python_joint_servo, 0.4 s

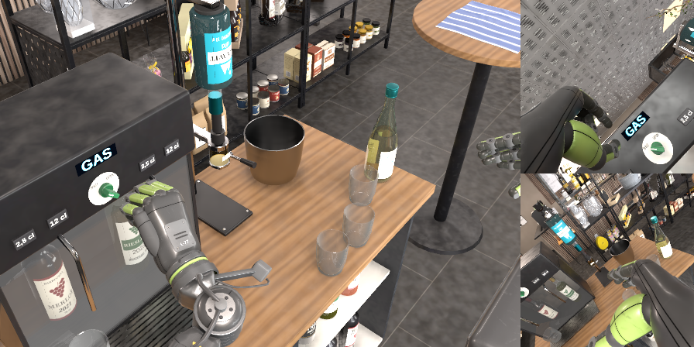R joints 95 40 -26 114 -87 89 -72, 363 -75 1407, -3 91 -41, 99 -2 -11, 96, tips 15 -12 123, 21 106 124, 4 106 125, -13 107 122, -28 104 102. L joints 60 118 -28 141 22 -65 72, 363 469 1374, 70 63 -32, -41 -1 -91, 9, tips 16 -29 123, 16 -63 124, 6 -43 72, -10 -40 64, -21 -40 58. Torso joints 441. Camera -252 332 1944, 76 -5 -65, -7 -100 0
right.servo_j([1.661, 0.697, -0.454, 1.998, -1.526, 1.555, -1.262])
right.gripper.move(0.096)
right.move_thumb(0.015, -0.012, 0.123)
right.move_index(0.021, 0.106, 0.124)
right.move_middle(0.004, 0.106, 0.125)
right.move_ring(-0.013, 0.107, 0.122)
right.move_little(-0.028, 0.104, 0.102)
left.servo_j([1.048, 2.053, -0.481, 2.467, 0.385, -1.137, 1.249])
left.gripper.move(0.009)
left.move_thumb(0.016, -0.029, 0.123)
left.move_index(0.016, -0.063, 0.124)
left.move_middle(0.006, -0.043, 0.072)
left.move_ring(-0.010, -0.040, 0.064)
left.move_little(-0.021, -0.040, 0.058)
torso.move(0.441)

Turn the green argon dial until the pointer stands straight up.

left.servo_j([1.026, 1.998, -0.874, 2.372, -0.274, -0.915, 1.229])
left.gripper.move(0.019)
left.move_thumb(0.015, -0.023, 0.124)
left.move_index(0.015, -0.071, 0.125)
left.move_middle(0.006, -0.044, 0.074)
left.move_ring(-0.010, -0.040, 0.066)
left.move_little(-0.021, -0.039, 0.059)
